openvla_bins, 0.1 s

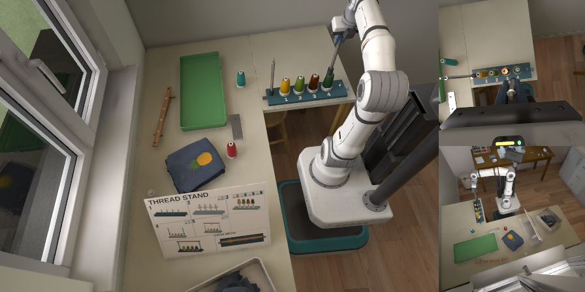R 466 -412 1090, 9 20 98, 99 -7 -8, 14. Base. Camera 1907, -11 -51 -85

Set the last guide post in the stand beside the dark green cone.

143 125 137 128 132 137 20 128 128 128
